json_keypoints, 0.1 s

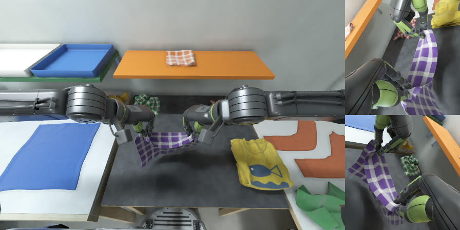R 359 -61 223, 0 0 -100, 71 70 0, 0, tips 16 40 125, 25 50 125, 9 51 126, -10 43 56, -22 41 51. L 358 97 220, 0 1 -100, -70 72 0, 0, tips 15 -40 125, 25 -53 126, 5 -50 126, -10 -43 56, -22 -42 51. Base. Camera 101 2 610, 66 1 -75, 2 -100 0
{"right": {"points": [358.5, -61.2, 342.5, 351.7, -67.9, 222.5, 365.9, -53.9, 222.6], "thumb": [15.9, 40.0, 124.9], "index": [24.8, 50.3, 125.1], "middle": [8.6, 51.3, 126.2], "ring": [-10.0, 42.8, 56.0], "little": [-21.7, 41.5, 51.1]}, "left": {"points": [357.3, 96.4, 340.1, 350.5, 104.3, 220.2, 364.5, 90.0, 220.1], "thumb": [15.1, -40.5, 125.3], "index": [24.9, -52.6, 126.4], "middle": [4.7, -50.3, 126.4], "ring": [-10.0, -43.0, 55.9], "little": [-21.8, -41.6, 51.1]}, "base": [0.0, 0.0, 0.000]}

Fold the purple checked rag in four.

{"right": {"points": [358.6, -61.5, 352.1, 351.5, -68.8, 232.1, 365.7, -54.8, 232.1], "thumb": [17.5, 64.5, 114.1], "index": [20.9, 39.9, 120.5], "middle": [5.2, 38.7, 119.5], "ring": [-10.1, 43.1, 55.8], "little": [-21.1, 40.7, 51.4]}, "left": {"points": [358.0, 97.2, 349.7, 351.2, 105.6, 229.8, 365.1, 91.3, 229.6], "thumb": [17.3, -66.7, 113.9], "index": [20.6, -39.1, 121.0], "middle": [4.9, -37.2, 119.0], "ring": [-10.3, -42.6, 55.8], "little": [-21.4, -41.6, 51.2]}, "base": [0.0, 0.1, 0.000]}
